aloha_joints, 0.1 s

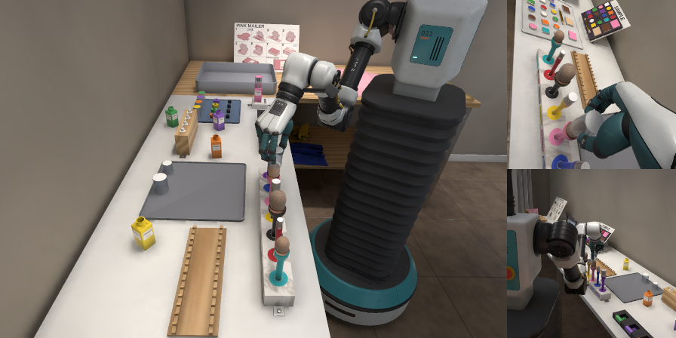R joints 31 4 105 0 -98 6, 549 -264 200, 1 0 -100, 99 -13 1, 30, tips 15 24 124, 24 69 125, 6 69 125, -10 42 56, -22 41 51. Torso joints 375. Base. Camera 1169 5 620, -72 -39 -57, -49 87 3
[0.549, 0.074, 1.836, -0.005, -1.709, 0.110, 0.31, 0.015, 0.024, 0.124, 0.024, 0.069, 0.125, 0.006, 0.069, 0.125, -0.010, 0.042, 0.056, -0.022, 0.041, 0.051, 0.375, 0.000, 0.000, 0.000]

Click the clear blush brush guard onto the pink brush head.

[0.514, 0.073, 1.820, -0.005, -1.657, 0.113, 0.16, 0.016, 0.037, 0.121, 0.023, 0.062, 0.123, 0.006, 0.063, 0.122, -0.011, 0.043, 0.056, -0.022, 0.041, 0.051, 0.375, 0.000, 0.000, 0.000]
